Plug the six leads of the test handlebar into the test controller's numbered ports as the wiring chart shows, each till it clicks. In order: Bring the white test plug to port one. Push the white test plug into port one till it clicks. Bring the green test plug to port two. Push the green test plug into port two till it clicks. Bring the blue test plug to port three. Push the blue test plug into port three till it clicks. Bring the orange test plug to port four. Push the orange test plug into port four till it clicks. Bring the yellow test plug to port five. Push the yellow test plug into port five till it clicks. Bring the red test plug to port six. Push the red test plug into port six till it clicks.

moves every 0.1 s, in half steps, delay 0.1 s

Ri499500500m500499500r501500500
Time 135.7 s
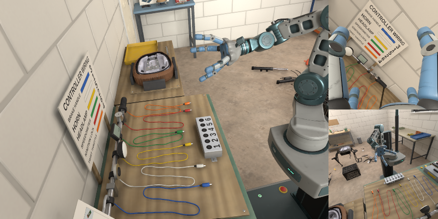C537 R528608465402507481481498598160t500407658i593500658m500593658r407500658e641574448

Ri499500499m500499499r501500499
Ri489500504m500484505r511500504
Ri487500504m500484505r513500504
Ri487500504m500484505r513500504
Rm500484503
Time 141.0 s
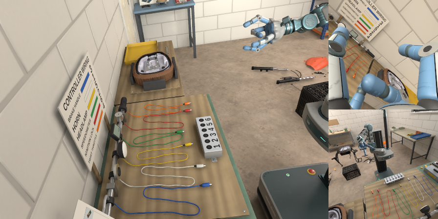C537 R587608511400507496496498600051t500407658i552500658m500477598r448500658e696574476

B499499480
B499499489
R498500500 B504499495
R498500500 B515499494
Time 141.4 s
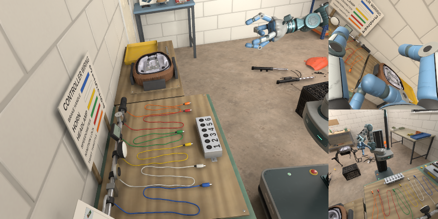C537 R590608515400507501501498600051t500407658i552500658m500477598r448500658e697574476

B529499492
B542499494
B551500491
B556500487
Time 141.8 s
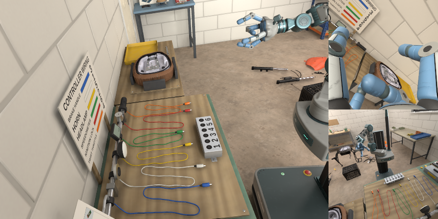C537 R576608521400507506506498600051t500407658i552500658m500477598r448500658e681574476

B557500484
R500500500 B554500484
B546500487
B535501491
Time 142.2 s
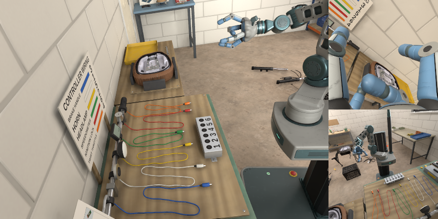C537 R557608529401507512512498599051t500407658i552500658m500477598r448500658e660574477

B522501496
hold
hold
hold
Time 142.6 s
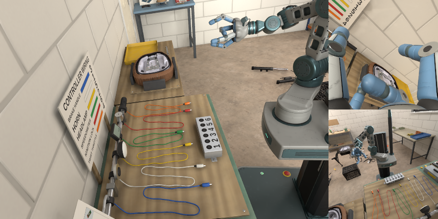C537 R552608530401507513513498599051t500407658i552500658m500477598r448500658e654574478

hold
Rt500502500i495500500r505500500 B500500500
Rt500507501i494500502r506500502
Rt500528507i494500502r506500502
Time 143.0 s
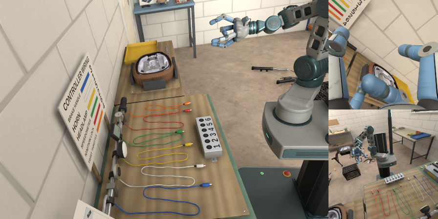C537 R552608530401507513513498599048t500409658i549500658m500477598r451500658e654574478

Rt500528506i494500502r506500502
Rt500529503i493500501r507500501
Rt500529500i492500501r508500501
Rt500528497i491500500r509500500
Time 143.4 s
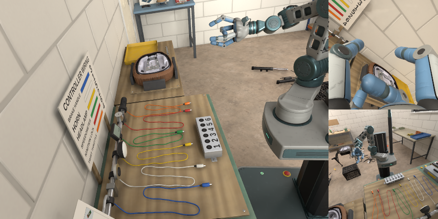C537 R552608530401507513513498599017t500441664i543500660m500477598r457500660e654574478

Rt500528495i491500500r509500500
Rt500527492i490500499r510500499
Rt500526490i490500499r510500499
Rt500524488i490500498r510500498
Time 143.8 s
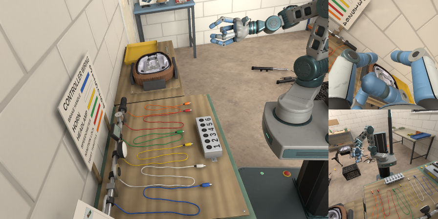C537 R552608530401507513513498599000t500481656i530500659m500477598r470500659e654574478

Rt500521488i490500498r510500498
Rt500518489
R498502496502498498500t500516491
R497506490504496498500t500514491
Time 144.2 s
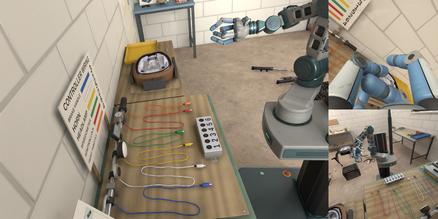C537 R552608530401507512512498599000t500505642i521500658m500477598r479500658e654574478

R493510480508492495500t500514490i499500500r501500500
R490518469513488491500t500513489
R485524459517482487500t500513489
R481530449519478485500
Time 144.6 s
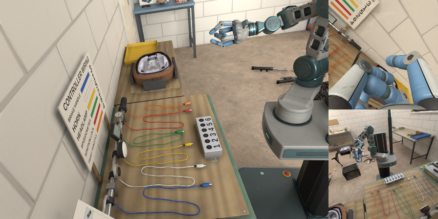C537 R551611525401511507506490599000t500516635i520500658m500479598r480500658e654574478

R478532444521476483500m500497501
R478532442523476484500e501500508
R478532442525474484500m500496501
R480532441523474484500
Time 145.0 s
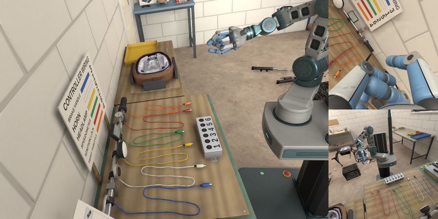C537 R545619511403524491484473595000t500518633i520500658m500480597r480500658e653574480

R478532440523476484500
R478532440523476484500
R480532441523476482500
R478532442523476482500
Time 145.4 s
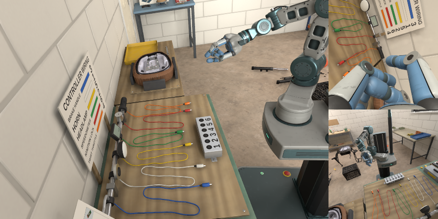C537 R541625500409536480466462586000t500518633i520500658m500480597r480500658e653574481

R478532440523476484500
R478532440523476484500
R478532440523476484500
R476532440525476484500
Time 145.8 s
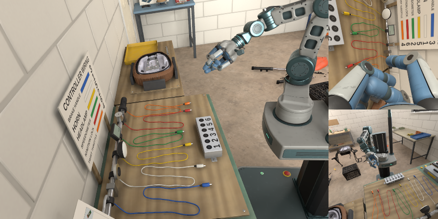C537 R536634485420553472445453569000t500518633i520500658m500480597r480500658e650574485

R476532440525476482500
R476532440523476482500
R476532438523476484500
R478532438523476484500
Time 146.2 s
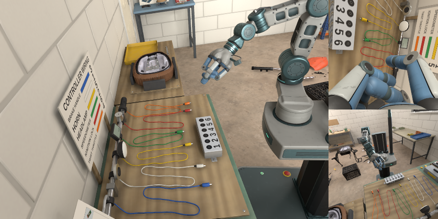C537 R532640474432566469430451552000t500518633i520500658m500480597r480500658e644574489

R478532438523476484500
R476532438525476484500
R476534438525476484500
R476534436523476484500
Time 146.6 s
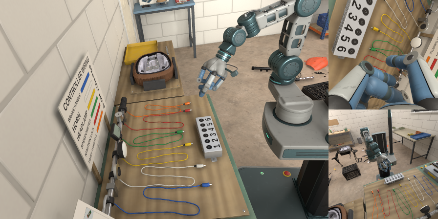C537 R527648460448580471415454526000t500518633i520500658m500480597r480500658e627574494

R476534436523476484500
R476534436523476484500
R476534436523476484500
R476534438525476484500
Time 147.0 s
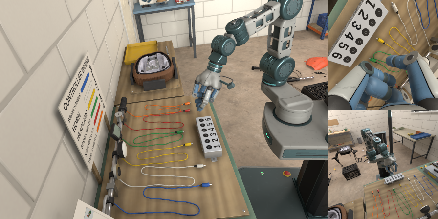C537 R522656446463590478407463503000t500518633i520500658m500480597r480500658e608574489

R476534436525476486500
R476534436523476486500
R478532440521478485500
R482528447519482487500
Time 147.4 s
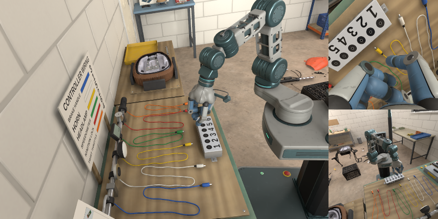C537 R517663434477597488405475481000t500518633i520500658m500480597r480500658e590576478

R485522459515486491500
R490514471510490495500
R495508486506494496500e483514481
R498504494
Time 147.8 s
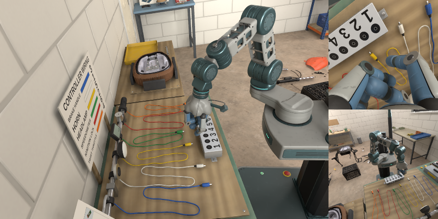C537 R515667427483598495406483472000t500518633i520500658m500480597r480500658e581579471

hold
hold
R499506492500502498500
R497512484500506496500
